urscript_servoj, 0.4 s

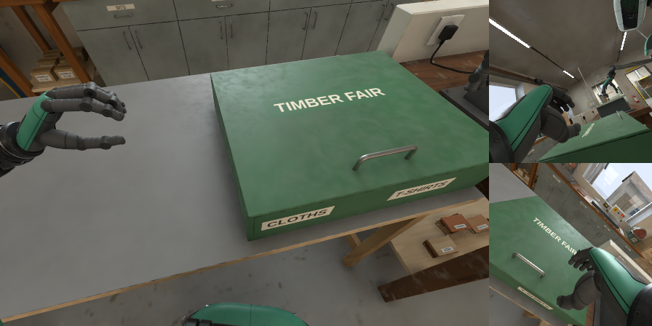R joints 80 97 -54 121 100 -65 3, 433 -341 1089, 6 3 -100, 92 39 6, 70, tips 15 5 124, 22 89 125, 4 89 126, -13 89 122, -27 91 108. L joints -44 72 33 115 8 61 74, 378 240 1047, 25 -90 -36, -24 30 -92, 34, tips 15 -22 124, 21 -71 125, 4 -71 125, -12 -72 121, -27 -74 109. Torso joints 245. Base. Head 5 45. Camera 133 7 1290, 61 6 -79, 9 -100 -1
servoj([1.4032, 1.7000, -0.9423, 2.1144, 1.7516, -1.1320, 0.0548]) # right
rq_move(70) # right
set_thumb([0.015, 0.005, 0.124]) # right
set_index([0.022, 0.089, 0.125]) # right
set_middle([0.004, 0.089, 0.126]) # right
set_ring([-0.013, 0.089, 0.122]) # right
set_little([-0.027, 0.091, 0.108]) # right
servoj([-0.7748, 1.2647, 0.5831, 2.0009, 0.1385, 1.0638, 1.2917]) # left
rq_move(165) # left
set_thumb([0.015, -0.022, 0.124]) # left
set_index([0.021, -0.071, 0.125]) # left
set_middle([0.004, -0.071, 0.125]) # left
set_ring([-0.012, -0.072, 0.121]) # left
set_little([-0.027, -0.074, 0.109]) # left
set_torso([0.245])
set_base([0.000, 0.000, 0.0000])
set_head([0.0876, 0.7854])

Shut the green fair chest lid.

servoj([1.4566, 1.6999, -0.9946, 2.1115, 1.7503, -1.1366, 0.0486]) # right
set_index([0.021, 0.089, 0.125]) # right
set_middle([0.004, 0.089, 0.125]) # right
set_ring([-0.013, 0.090, 0.122]) # right
set_little([-0.027, 0.091, 0.109]) # right
servoj([-0.7747, 1.2653, 0.5810, 2.0001, 0.1390, 1.0641, 1.2900]) # left
set_thumb([0.016, -0.022, 0.124]) # left
set_index([0.021, -0.072, 0.125]) # left
set_base([0.000, 0.000, -0.0001])
set_head([0.0878, 0.7837])
